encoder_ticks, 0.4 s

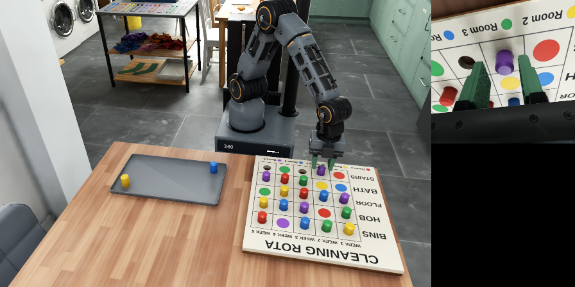R joints -43 18 113 0 50 41, 360 277 997, 0 0 -100, -3 100 0, 38. Torso joints 525. Base. Camera 1215 131 1665, -79 -18 -59, -21 98 -1
1563,2249,3332,2049,2612,2514,38,525,0,0,2048

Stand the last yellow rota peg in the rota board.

1683,2157,3383,2048,2654,2394,38,525,0,0,2048
